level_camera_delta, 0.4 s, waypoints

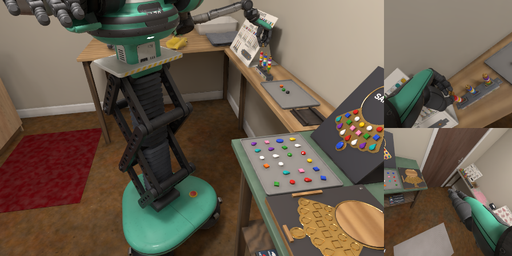R -226 71 418, 0 100 0, 70 0 -72, 30, tips 55 104 74, 27 143 97, 5 153 102, -18 145 97, -40 123 85. L 367 380 1375, 0 100 0, -100 0 -10, 8, tips 15 -33 124, 21 -58 125, 4 -54 124, -12 -51 122, -28 -53 109. Base. Camera 1334, -2 55 84, 100 4 0

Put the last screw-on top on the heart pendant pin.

R500500500500500500499t500500500i500500500m500500499r500500500l500500500 L499515514501498500492t501496499i500504499m500500500r500501500 B500500500
